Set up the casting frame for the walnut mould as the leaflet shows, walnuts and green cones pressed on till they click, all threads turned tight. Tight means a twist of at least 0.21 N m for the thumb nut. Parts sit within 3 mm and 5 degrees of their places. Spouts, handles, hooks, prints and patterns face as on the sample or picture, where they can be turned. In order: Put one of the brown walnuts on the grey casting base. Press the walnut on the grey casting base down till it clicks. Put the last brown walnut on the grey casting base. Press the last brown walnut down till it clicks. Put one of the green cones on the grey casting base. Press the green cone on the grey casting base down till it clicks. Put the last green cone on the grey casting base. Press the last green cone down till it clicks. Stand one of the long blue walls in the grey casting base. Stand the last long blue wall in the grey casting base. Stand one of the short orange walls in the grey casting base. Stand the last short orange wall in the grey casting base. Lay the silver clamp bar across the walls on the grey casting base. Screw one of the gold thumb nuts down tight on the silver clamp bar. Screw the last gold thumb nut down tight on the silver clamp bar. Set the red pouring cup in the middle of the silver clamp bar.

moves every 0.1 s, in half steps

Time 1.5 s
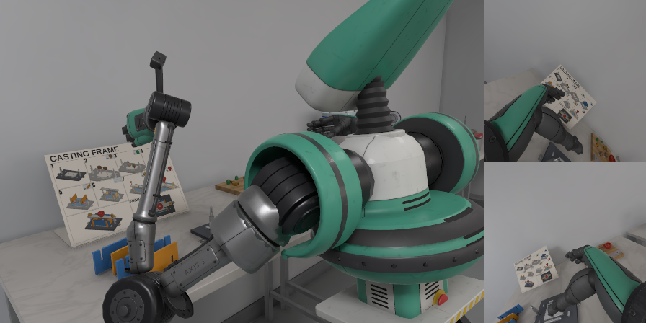C512 R561539533409531474468483593096t515488623i521606624m504606625r487607622l472604602e620604483 L447521460517523596598486486096t515512623i521394624m504394625r487393622l472396602e455585378

hold
R500498500
R497494497497498503500
R495488494493496507500e503498500
R490482492488494514500e506498500
R489474491482492519500e508498500
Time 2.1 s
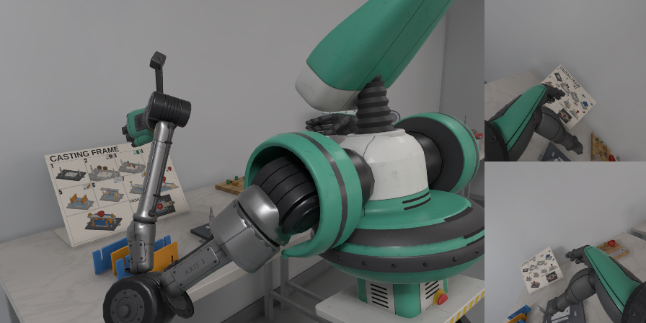C512 R560536532408524470466487593096t515488623i521606624m504606625r487607622l472604602e620603483 L447521460517523596598486486096t515512623i521394624m504394625r487393622l472396602e455585378

R488466487473490524500e508498503
R487456485467486529500e510494505
R487452485460482533500e512494505
R488446484454478536500e512492505
R494440484446476538500e515492505
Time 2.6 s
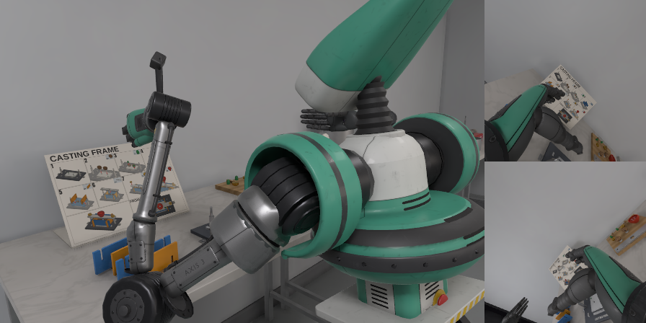C512 R557523528412486455454506588096t515488623i521606624m504606625r487607622l472604602e623602484 L447521460517523596598486486096t515512623i521394624m504394625r487393622l472396602e455585378

R496436487436470539500e517490507
R503434494427466542500e518490505
R506434503420460543500e519488507
R512436513411456542500e519488507
R516442526404450540500e519486507
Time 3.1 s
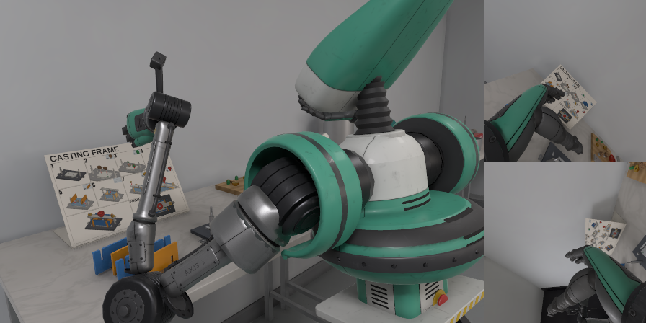C512 R559504529443427462422534552096t515488623i521606624m504606625r487607622l472604602e628599486 L447521460517523596598486486096t515512623i521394624m504394625r487393622l472396602e455585378

R518450541397446539500e521484505
R517460555390442540500e522484507
R515474567386438541500e522484507
R513490580382434539500e522484507
R507506588380432541500e522480507 L500498500
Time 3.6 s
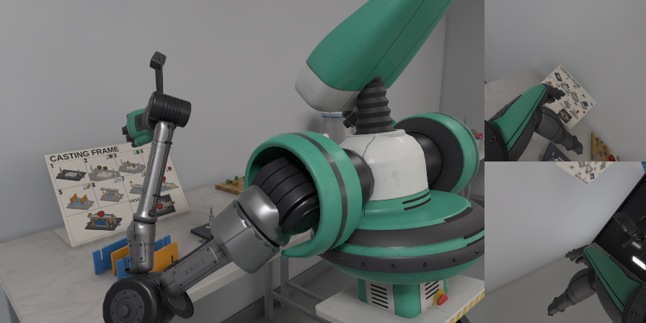C512 R564496547478407530404514474096t515488623i521606624m504606625r487607622l472604602e633594488 L447521460517523596598486486096t515512623i521394624m504394625r487393622l472396602e455585378

R502524595376430542500
R498540599373432547500
R498554602369434551500
R498564599367442556500
R504564594370454558500
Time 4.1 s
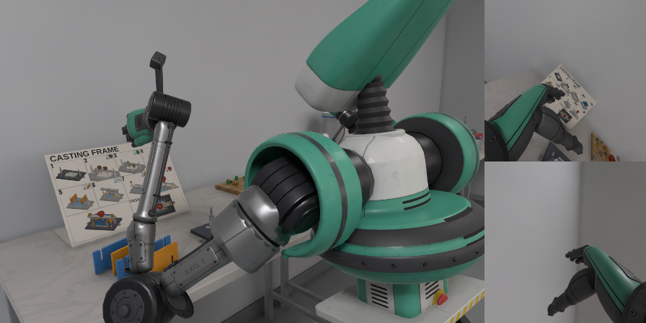C512 R564510575471473592442429460096t515488623i521606624m504606625r487607622l472604602e639588490 L447521460517523596598486486096t515512623i521394624m504394625r487393622l472396602e455585378

R509562578377468555500
R510560561389480547500e522464515
R506564540395486539500e519464515
R502568523399490532500
R498570504404492525500
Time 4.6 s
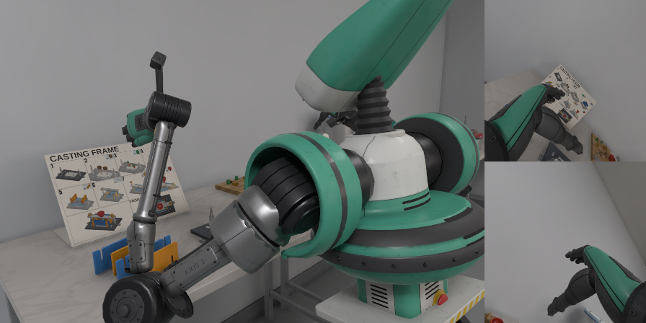C512 R565530587453544576476410537096t515488623i521606624m504606625r487607622l472604602e645579494 L447521460517523596598486486096t515512623i521394624m504394625r487393622l472396602e455585378

R496570487410494519500
R498570474414496515500e518464508
R502570466419498509500e519464507
R510568464426502502500e520462504
R520566466434506495500e518466502
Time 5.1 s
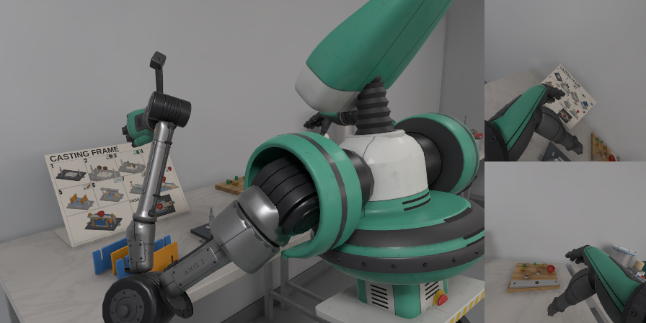C512 R565549578446578531483454587096t515488623i521606624m504606625r487607622l472604602e649571496 L447521460517523596598486486096t515512623i521394624m504394625r487393622l472396602e455585378

R530562470441508491500e518466500
R537560475448510487500e518468500
R541550482458512487500e517468498
R539544486465510485500e514474498
R533532489474508489500e510478499
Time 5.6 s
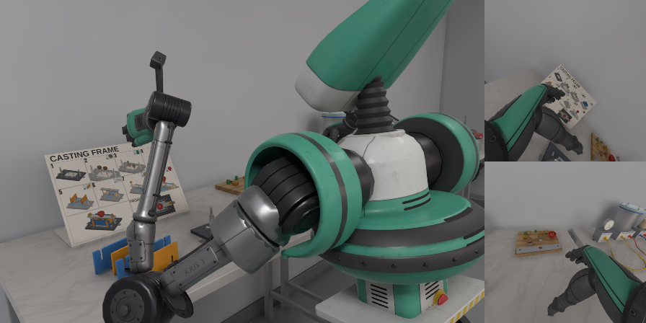C512 R574563572455589502489492599096t515488623i521606624m504606625r487607622l472604602e653563495 L447521460517523596598486486096t515512623i521394624m504394625r487393622l472396602e455585378

R526522490481506491500
R516512494489504494500
hold
hold
R500498500500500500500
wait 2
